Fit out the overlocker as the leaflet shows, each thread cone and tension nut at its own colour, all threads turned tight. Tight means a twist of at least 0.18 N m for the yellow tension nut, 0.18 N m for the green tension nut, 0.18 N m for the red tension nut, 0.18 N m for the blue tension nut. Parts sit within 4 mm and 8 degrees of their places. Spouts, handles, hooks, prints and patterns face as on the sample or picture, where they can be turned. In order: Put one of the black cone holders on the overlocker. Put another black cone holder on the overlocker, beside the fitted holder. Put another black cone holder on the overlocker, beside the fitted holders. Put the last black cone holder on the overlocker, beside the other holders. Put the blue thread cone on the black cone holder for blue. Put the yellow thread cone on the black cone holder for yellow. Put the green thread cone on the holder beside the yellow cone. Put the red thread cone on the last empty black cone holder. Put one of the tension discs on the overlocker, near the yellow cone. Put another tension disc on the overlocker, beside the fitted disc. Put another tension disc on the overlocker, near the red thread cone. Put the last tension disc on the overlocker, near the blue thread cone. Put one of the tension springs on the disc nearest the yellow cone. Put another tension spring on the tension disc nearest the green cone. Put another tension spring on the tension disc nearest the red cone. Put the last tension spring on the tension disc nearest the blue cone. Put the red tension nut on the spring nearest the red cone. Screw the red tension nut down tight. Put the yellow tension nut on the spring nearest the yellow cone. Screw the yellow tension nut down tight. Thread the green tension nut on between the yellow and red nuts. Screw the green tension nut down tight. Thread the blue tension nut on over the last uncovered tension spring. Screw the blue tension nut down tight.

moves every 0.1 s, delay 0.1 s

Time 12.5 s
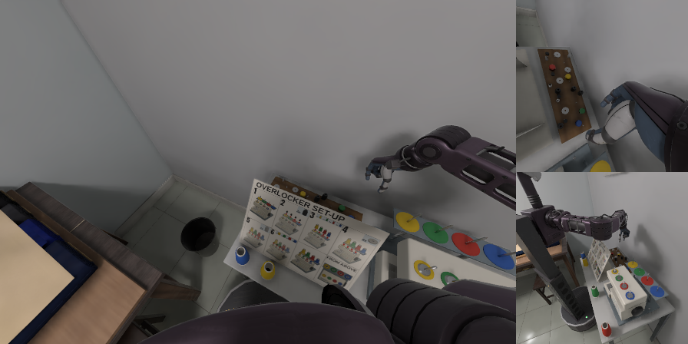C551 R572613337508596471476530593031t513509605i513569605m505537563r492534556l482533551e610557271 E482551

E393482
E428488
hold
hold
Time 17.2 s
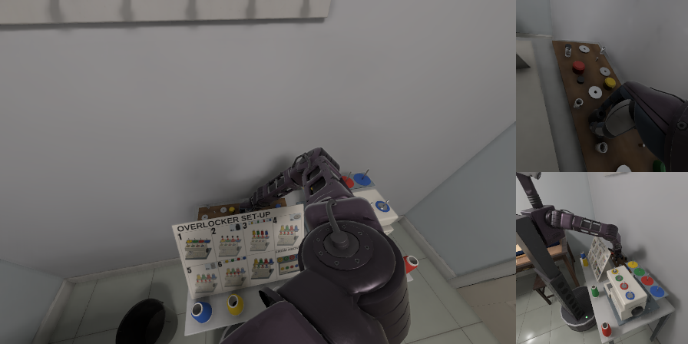C546 R485684349497596471426517565010t513523604i513554605m505537561r492534554l482533549e540584331 E455546

R502482500t501513496i502488496m500500497r500500498l501501498
R506468502500501500500r500500498l501500498
R512455504m500500497r500500498l500500498
R517446507500503500500
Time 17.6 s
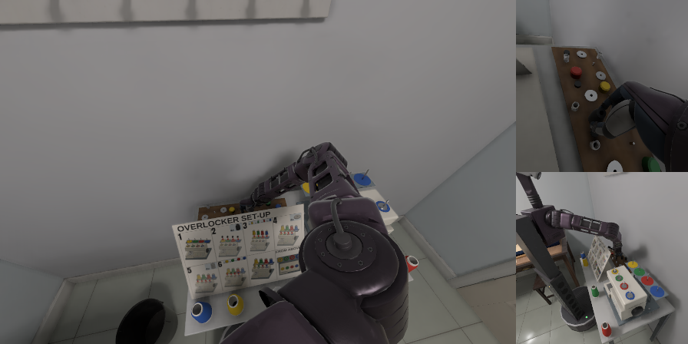C546 R488674350496596471427517566009t513524604i513554605m505537558r492533552l483533547e546576332 E455546

R519443508500504500500t500512497m500500497r500500498l500500498
R521443509499506499500
R522445510498507499500
R525446512498510499500t501512497m500500498r500501498l500501498
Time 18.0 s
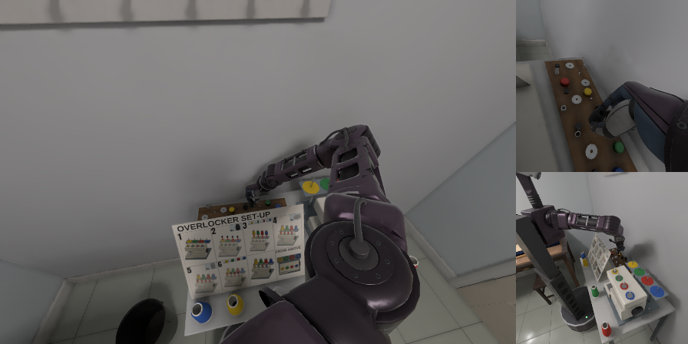C546 R495652354495595471432518571009t512524604i513554605m505537555r492533550l482533545e560563329 E455546

R527448514498512499500
R530450515499514499500
R534453515499515499500
R539456513499516499500t502512497m500501499r500501499l500501499
